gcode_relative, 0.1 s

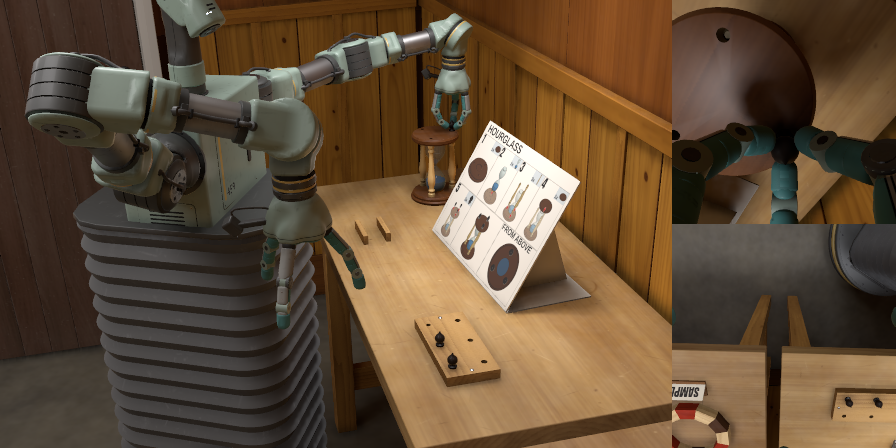R 360 -376 1119, 0 0 -100, 0 100 0, 142, tips 0 -82 147, 71 41 147, -71 41 147. L 377 744 1002, -3 4 -100, -1 100 4, 15, tips 0 17 146, 14 -7 146, -13 -7 146. Base. Camera 751 -1375 1710, -29 86 -42, 95 29 -6

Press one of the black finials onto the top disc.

T2 G91 G1 X-0.1 Y-0.8 Z6.9 A0.0 B0.0 C0.0 S20.7
T2 M100 (thumb) 0.0 1.1 -0.9
T2 M100 (index) 1.8 -1.4 -1.0
T2 M100 (middle) -1.7 -1.4 -1.0
